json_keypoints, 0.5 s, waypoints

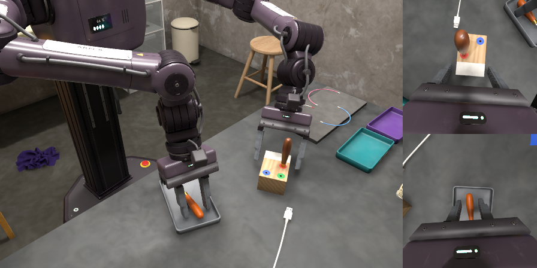R 589 -160 21, 32 -12 -94, -35 -94 0, 40. L 643 68 32, 19 -46 -86, -92 -40 1, 86. Camera 890 -474 551, -53 58 -61, 74 67 0
{"right": {"points": [551.3, -145.8, 134.1, 599.5, -132.2, 21.0, 578.8, -188.3, 21.2]}, "left": {"points": [619.8, 123.7, 135.6, 594.5, 46.9, 32.3, 691.7, 89.4, 31.4]}}

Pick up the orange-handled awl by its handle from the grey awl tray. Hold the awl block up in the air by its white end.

{"right": {"points": [550.9, -145.8, 134.2, 592.3, -150.8, 21.3, 585.3, -169.6, 21.3]}, "left": {"points": [619.6, 123.8, 135.9, 612.8, 55.0, 32.4, 673.3, 81.5, 31.9]}}
